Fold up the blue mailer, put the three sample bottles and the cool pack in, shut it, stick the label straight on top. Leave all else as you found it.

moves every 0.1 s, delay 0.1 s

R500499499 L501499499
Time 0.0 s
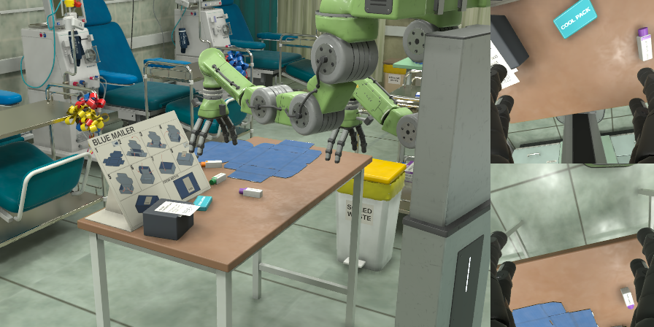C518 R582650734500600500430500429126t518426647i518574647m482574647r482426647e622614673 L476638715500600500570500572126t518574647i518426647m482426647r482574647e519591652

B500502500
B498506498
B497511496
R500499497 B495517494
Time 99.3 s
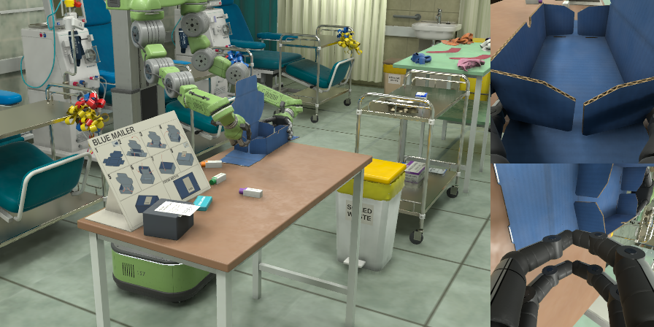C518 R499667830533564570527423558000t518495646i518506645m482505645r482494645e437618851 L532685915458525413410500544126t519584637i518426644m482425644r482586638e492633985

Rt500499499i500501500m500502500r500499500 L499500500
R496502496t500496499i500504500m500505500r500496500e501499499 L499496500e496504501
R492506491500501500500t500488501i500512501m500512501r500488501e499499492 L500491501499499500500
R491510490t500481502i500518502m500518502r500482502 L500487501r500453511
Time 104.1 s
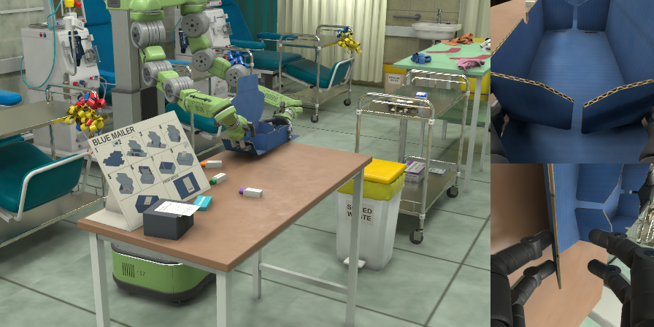C518 R503669840534564569528423557034t518474647i518525647m482525646r482473647e435625859 L532685915457523413410500544126t519584637i518424643m482424644r482585639e491635985

R510477521r500504499
R510479522503500500500t500504499r500505499
R511484523504500501500 Li500524507
R511490523504500502500t499500500r500502500 Lm500538506
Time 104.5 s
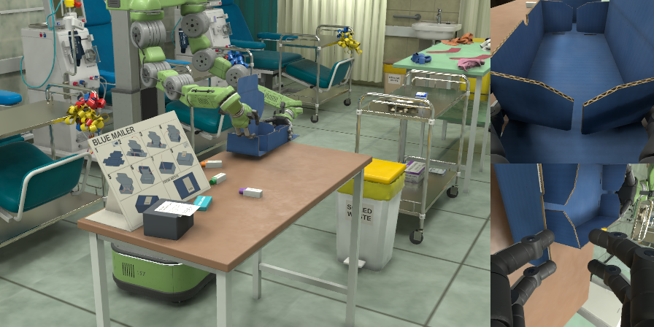C518 R507660848535562570528422556032t519476646i518525647m482525646r482475647e436623864 L532685915457523413410500544126t519583638i518425643m482424643r482585639e491635985

R511492523504500502500r500499500 Lt500492503
R511494524503500501500t500498501
R511497525r500498500
R511500524499499500500
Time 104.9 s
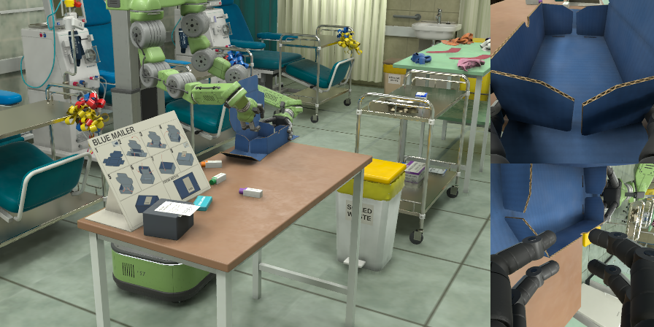C518 R512656858533559573530420551032t518476646i518525647m482525646r482477646e437622868 L532685915458525413410500544126t519583638i518425643m482424643r482585639e491635985

R511503524497499501500
R510506524496500500500 Lr500449510
R508511522494500499500
R504510512495500499500
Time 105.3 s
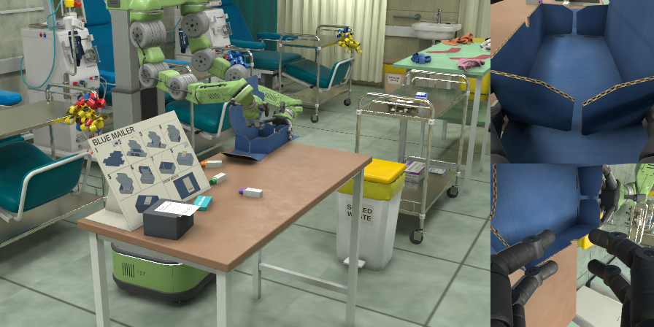C518 R517658868532562571530422555033t519476647i518525647m482525646r482476646e438625874 L532685915458525413410500544126t519583638i518425643m482424643r482585639e491635985

R494496487499500500500 Lt499492503
R483484464502500501500e501485479
R476486452502500500500e498483474
R475496451500500499500e496486474 Lr500448510
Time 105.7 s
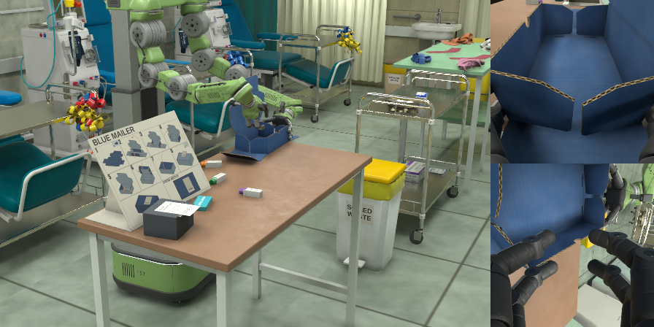C518 R515657864532564570530423557033t519476647i518525647m482525646r482476646e438625872 L532685915458525413410500544126t519583638i518425643m482424643r482585639e491635985

R475504451498500499500e496489474
R475510451497500499500e496488473
R477517454497500500500e498490473 Li500524506
R479523459497500501500
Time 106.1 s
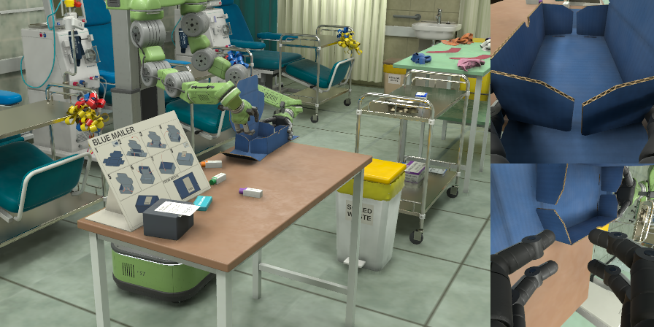C518 R504658843534564569529423558033t519476647i518525647m482525646r482475646e436619861 L532685915458525413410500544126t518583638i518425643m482424643r482585639e491635985

R483529468
R490531481
R499531499
R507525516500500500500
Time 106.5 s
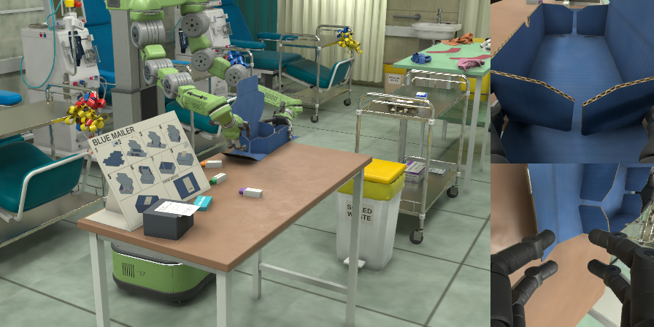C518 R497670829533566568529425559033t519476647i518525647m482525646r482475646e435620852 L532685915458525413410500544126t518583638i518425643m482424643r482585639e491635985

R515511532501500499500
R519499541502501499500
R520495543502501499500
R519495542502500499500
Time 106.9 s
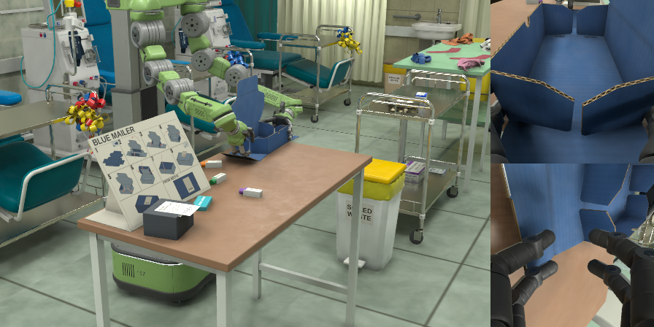C518 R503676840534564569529423558033t519476647i518525647m482525646r482475646e436627859 L532685915458525413410500544126t518583638i518425643m482424643r482585639e491635985

R518495540502500499500
R517496536502500499500
R514498530502500499500
R510499522
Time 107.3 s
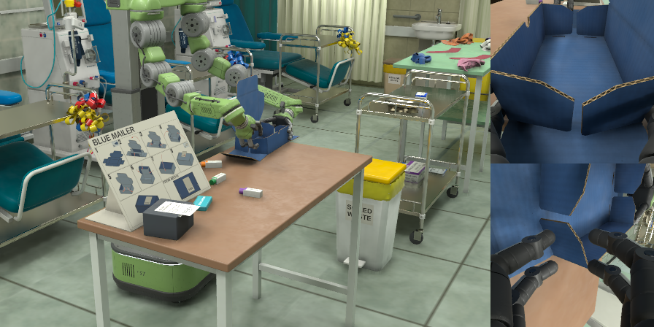C518 R511674857535562570528422556033t519476647i518525647m482525646r482475646e436631869 L532685915458525413410500544126t518583638i518425643m482424643r482585639e491635985

R505499511
R501499504
Lt500493503
hold
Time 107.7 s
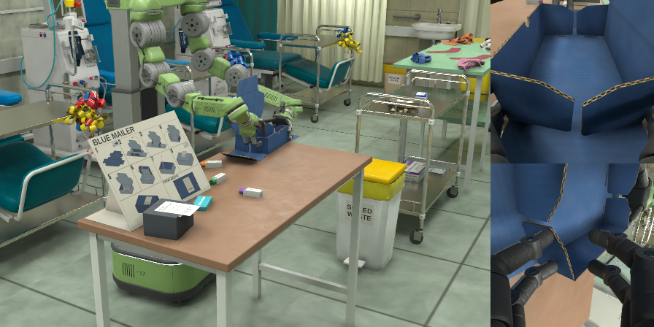C518 R513673862535562570528422556034t519474647i518525647m482525646r482475646e436632872 L532685915458525413410500544126t518583638i518425643m482424643r482585639e491635985

R498502503502500499500t499502500
R490507504506499497500t499503500 Lr500447510
R485511506509499496500
R490509509507500497500
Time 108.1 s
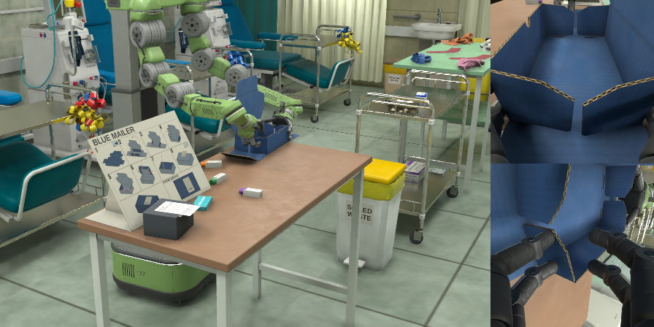C518 R511675862535558574525418552033t517476647i518525647m482525646r482475646e435633871 L532685915457525413410500544126t519584637i518425643m482425643r482585638e491635985

R497506512504500499500t501501500 Li500523506m500536506
R502504514
R502503509t502502500
R496498488499500501500
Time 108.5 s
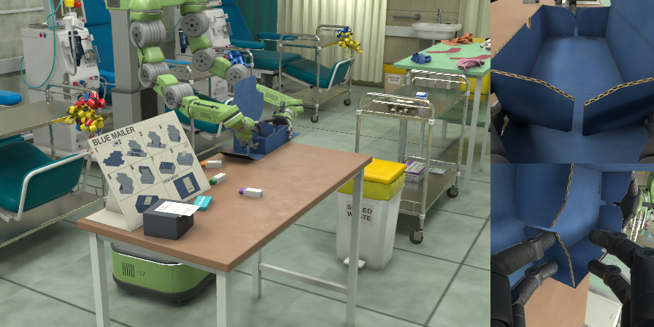C518 R510676865536554576523416549033t517476646i518525647m482525646r482475646e434635872 L532685916456525414411501546126t518585637i518425643m482425644r482586638e492634985

R489494467497501502500
R486490452496501502500t501499500 Lr500446511
R484491449496500502500t500498500
R484493450495500502500
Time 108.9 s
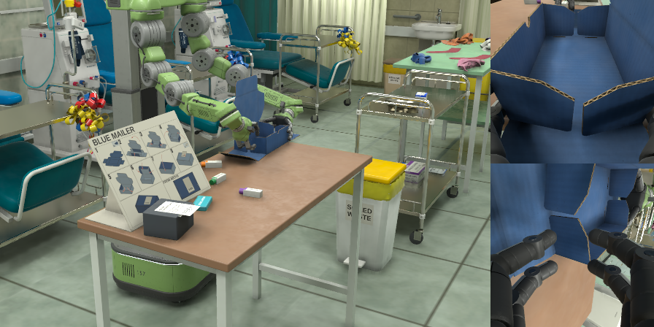C518 R506673850535558573525419553032t519477646i518525647m482525646r482475646e435630865 L532685915457525413411500545126t518584637i518425643m482425643r482585638e491635985

R483497452495500502500
R483505455496500502500
R484514463497500501500
R491522480
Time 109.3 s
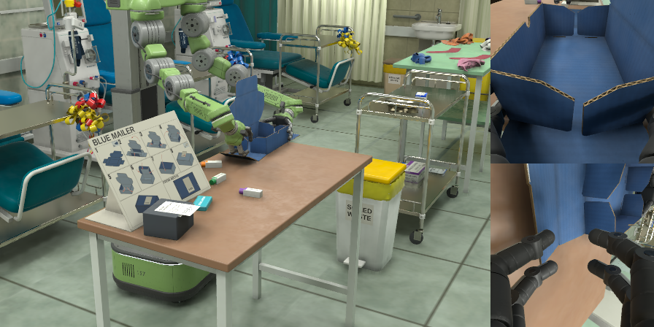C518 R499674830533563570527422557033t519475646i518525647m482525646r482475646e437621852 L532685915457525413410500544126t518584637i518425643m482425644r482585638e491635985

R498524497 Lr500445511
R504518511
R508510519
R510505523
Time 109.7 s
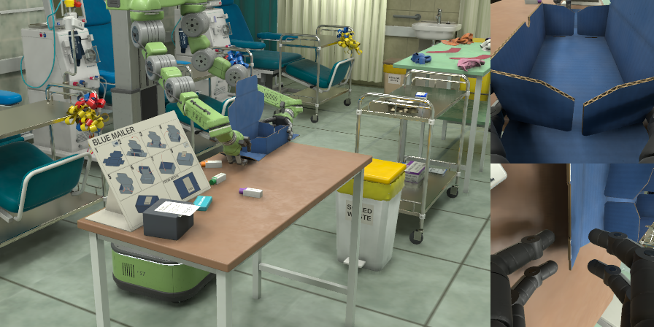C518 R499683829533564570527423558033t519475646i518525647m482525646r482475646e438622848 L532685915457525413410500544126t518584637i518425643m482425644r482585638e491635985

R510498523e499515519
R507485518e499510515
R505475512
R505470512
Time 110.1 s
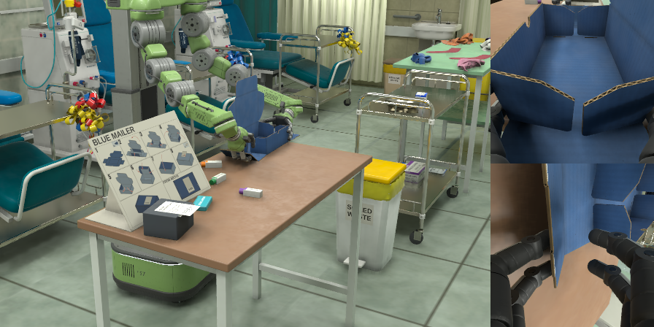C518 R502680837533564569527423558033t519475646i518525647m482525646r482475646e437628856 L532685915457525413410500544126t518584637i518425643m482425643r482585638e491635985

R506469515501500500500r500501500 Lm500535506
R507470518502500500500r500502500 Li500523506
R509472521503500499500
R510475523503500499500t499502500 Lr500444510
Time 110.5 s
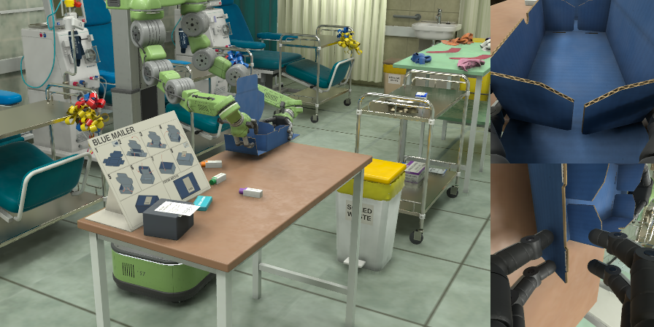C518 R506668844533564570528423557034t519474647i518525647m482525646r482473647e437626860 L532685915457524413410500544126t519585637i518425643m482425644r482585638e492634985

R511479525503499500500r500504499
R512484526504499501500r500505499
R513488527505500502500r500502500 Lr500445510
R513490527504500502500t500499500r500499500
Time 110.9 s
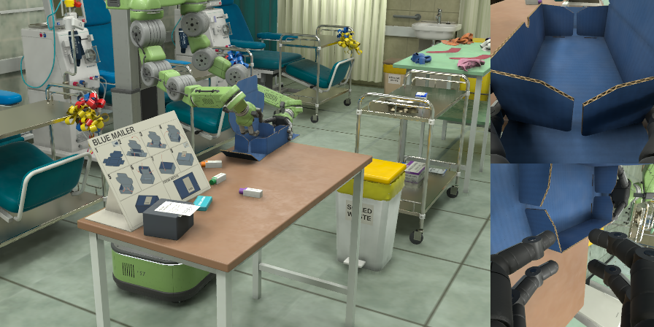C518 R511659854533561572528420554032t518476647i518525647m482525646r482477646e438624865 L532685915457525413410500544126t519583638i518425643m482424643r482585639e491634985

R512494528r500499500
R512498528499500500500r500499500
R511504527496500500500
R510509526493500499500
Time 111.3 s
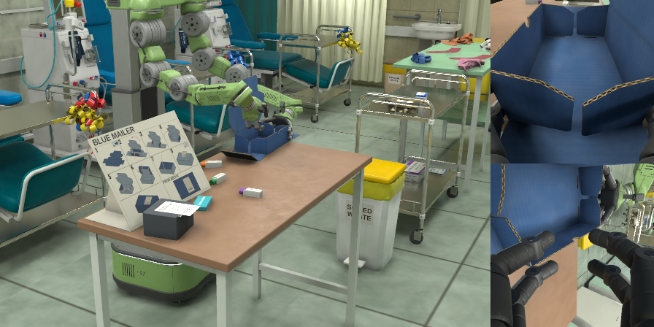C518 R516658866532561573529421553033t518475647i518525647m482525646r482476647e439625871 L532685915457525413410500544126t519583638i518425643m482424643r482585639e491634985

R508511522493500498500
R504507512496500499500
R501502504
hold
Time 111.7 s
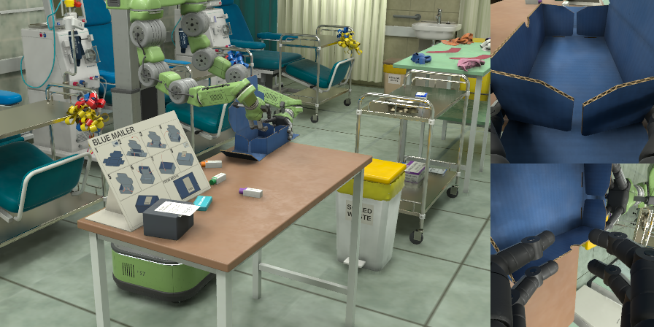C518 R519661873532566568529425559033t518475647i518525647m482525646r482476647e438630877 L532685915457525413410500544126t519583638i518425643m482424643r482585639e491634985

Lr500444510
hold
hold
R500500499
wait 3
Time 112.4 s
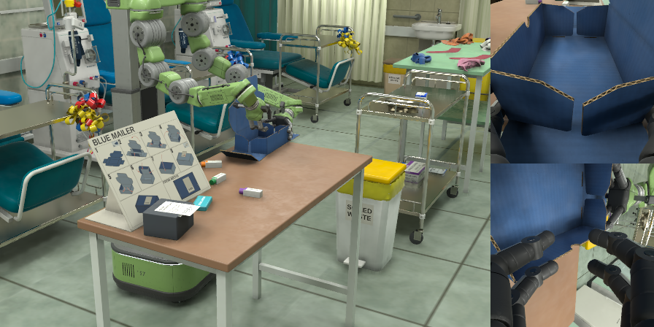C518 R520662873532566568529424559033t518475647i518525647m482525646r482476647e439630877 L532685915457525413410500544126t519583638i518425643m482424643r482585639e491634985

R489498481501500500500e499498490 L497501500500500499500t500495502i500515505m500523506r500464511
R479497461e497494479 L496501500t500499500i500504501m500505502r500492504
R475501452501500500500 L495501499t500501499i500499500m500499500r500501499
R475506452 L494501499t500502499r500502499
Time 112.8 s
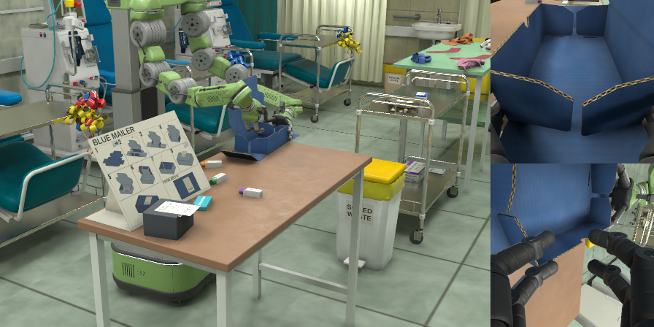C518 R514661862533565569529424558033t518475647i518525647m482525646r482476647e438629873 L531685915457525413410500544126t519584637i518423642m482423643r482586638e491635985

R475508453500500499500 L494500500t500502498i500499501m500499501r500502499
R476510455 L495499500t500503498i500499501m500499501r500502499
R478516457 Lt500507497i500494498m500496499
R479522458 Lt500501501i500504502m500506502r500493504
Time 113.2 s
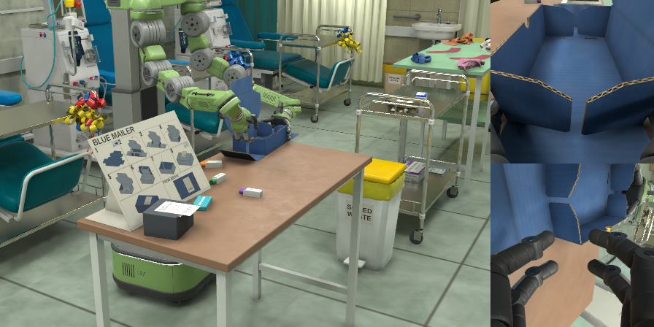C518 R504665842533564570528423557033t518475647i518525647m482525646r482476647e436625862 L530685914458525413410501544126t519588635i518419641m482419642r482589636e489635985

R482528464 L499500501t500495505i500512505m500513505r500485508
R486531472 Lt500491506i500515506r500486507
R492531486 Lt500494504i500508503m500507503r500491505
R498528499 Lt500502499i500502501m500504501r500494503
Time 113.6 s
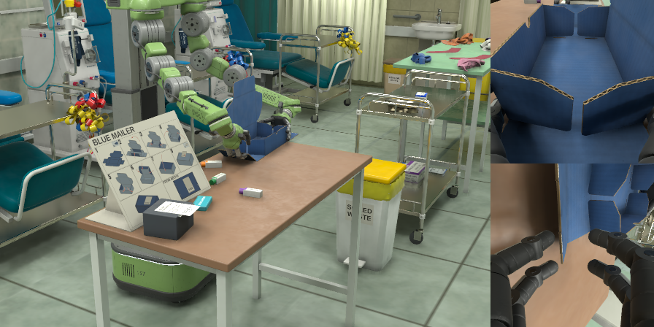C518 R497677828533563570527423557033t518475647i518525647m482525646r482476647e436622849 L530685914458525413410501544126t519586638i518422643m482422644r482587638e489635985

R501518505 Lt500504497i500498499m500501500r500496502
Lt500505497i500497499m500499500r500498501
Lt500504497i500496498m500498499r500499500
L499499501t500503498i500496498m500497499r500499500
